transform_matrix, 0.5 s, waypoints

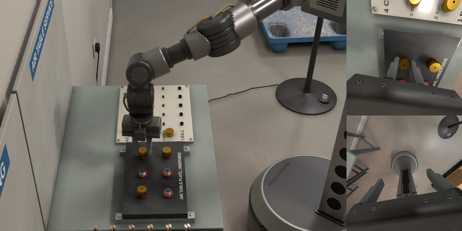R 310 -66 1236, 0 0 -100, 0 -100 0, 110. L 295 804 915, 0 0 -100, -85 -52 0, 28. Camera -546 1775 2088, 47 -62 -63, -80 -60 1
right matrix: 1.000 -0.002 0.000 0.310 -0.002 -1.000 0.000 -0.066 0.000 0.000 -1.000 1.236; gripper: 0.110
left matrix: 0.525 -0.851 0.002 0.295 -0.851 -0.525 0.001 0.804 0.000 -0.002 -1.000 0.915; gripper: 0.028

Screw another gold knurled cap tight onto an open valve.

left matrix: -0.543 -0.840 0.001 0.296 -0.840 0.543 -0.001 0.805 0.001 -0.002 -1.000 0.915; gripper: 0.021
